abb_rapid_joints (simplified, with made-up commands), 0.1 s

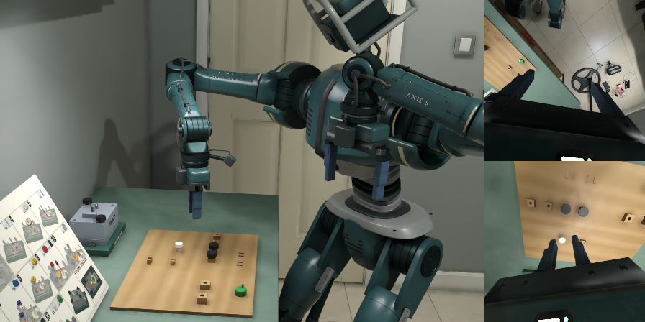R joints 100 50 -112 121 88 -75 89, 379 -190 122, 0 0 -100, 32 95 0, 29. L joints 109 67 -79 130 115 -106 68, 308 249 314, 0 0 -100, 0 100 0, 110. Torso joints 364. Base. Camera 1094 943 671, -58 -76 -30, -80 59 3
T_ROB_R: MoveAbsJ [100.1,49.9,-111.7,120.9,88.3,-74.9,88.6], v10, fine, tool0;
T_ROB_R: g_MoveTo 28.9;
T_ROB_L: MoveAbsJ [109.4,66.6,-79.2,129.7,115.1,-106.3,67.6], v10, fine, tool0;
T_ROB_L: g_MoveTo 110.0;
Set_torso [364.2];
Set_base [0.0,0.0,0.0];

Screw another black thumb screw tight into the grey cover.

T_ROB_R: MoveAbsJ [97.4,47.3,-112.3,125.7,84.0,-73.5,78.2], v300, fine, tool0;
T_ROB_L: MoveAbsJ [109.4,66.5,-79.2,129.7,115.1,-106.3,67.6], v10, fine, tool0;
Set_base [-0.1,-0.2,0.0];
